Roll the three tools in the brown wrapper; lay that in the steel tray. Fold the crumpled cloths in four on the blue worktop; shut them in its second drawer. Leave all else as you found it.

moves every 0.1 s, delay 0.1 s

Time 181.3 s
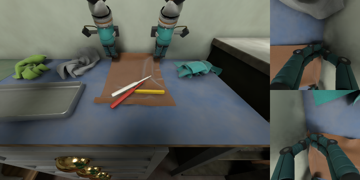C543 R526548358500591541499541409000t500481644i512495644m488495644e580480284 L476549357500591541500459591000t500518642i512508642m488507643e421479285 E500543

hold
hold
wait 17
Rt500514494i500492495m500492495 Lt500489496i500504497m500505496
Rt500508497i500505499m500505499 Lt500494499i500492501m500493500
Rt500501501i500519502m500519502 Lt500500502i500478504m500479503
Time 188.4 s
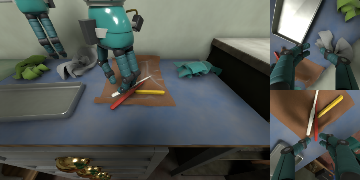C543 R489540296500600500576500435023t500480646i512519647m488520647e563475287 L441531324500600500450500587026t500522646i512479647m488479646e389466270 E500543

R498510495500501500500
R498510495500502500500
R498510495
R498511496500501500500
R498511496500502500500
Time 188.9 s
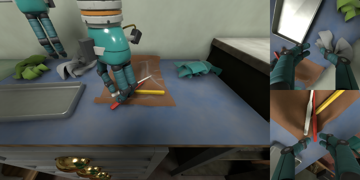C543 R488545294500600500575500434023t500480646i512519647m488519647e562478287 L441531324500600500450500587026t500522646i512479647m488479646e389466270 E500543

R499511497
R500511499
R500511500
R500511499
R500509499
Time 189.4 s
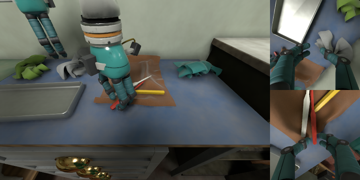C543 R488551293500600500574500433023t500480646i512519647m488519647e561481286 L441531324500600500450500587026t500522646i512479647m488479646e389466270 E500543

R500506500
R500503501
hold
hold
hold
Rt500506500i500495500m500495500
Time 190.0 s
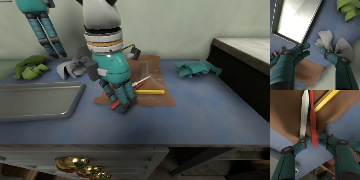C543 R488553293500600500574500433023t500480646i512519647m488519647e561482286 L441531324500600500450500587026t500522646i512479647m488479646e389466270 E500543

hold
Rt500506500i500495500m500495500
Rt500506500i500495500m500494500
Rt500506500i500495500m500495500
Rt500504498i500497499m500497499
